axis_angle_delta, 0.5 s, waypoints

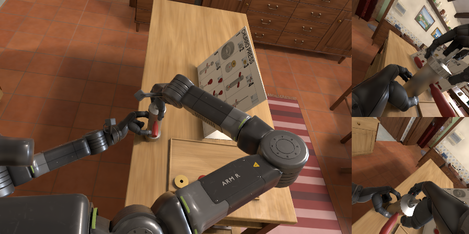R 473 -327 168, -1 -1 -100, 99 11 -1, 60, tips 15 9 124, 24 84 125, 6 84 125, -10 41 62, -22 40 56. L 476 -322 64, -8 -97 -23, -100 8 0, 43, tips 14 -17 124, 25 -74 126, 5 -75 126, -10 -43 56, -22 -42 51. Base. Camera -114 -191 888, 59 -21 -78, -13 -98 17

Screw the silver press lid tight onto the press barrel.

right position: 0.1 -0.1 0.0; rotation: 0.01 0.00 1.00 42.7; gripper: 5.8; thumb: 0.0 0.0 0.0; index: -0.1 -0.2 0.0; middle: 0.0 -0.1 0.0; ring: 0.0 -0.1 0.3; little: 0.1 -0.1 0.2
left position: 0.0 0.0 0.0; rotation: 0.40 -0.07 -0.91 0.2; gripper: 2.8; thumb: 0.4 -4.6 -1.8; index: -0.4 2.4 -0.7; middle: 0.0 2.3 -0.8; ring: 0.0 0.1 0.0; little: 0.1 0.1 0.1
base: 0.1 0.0 0.0
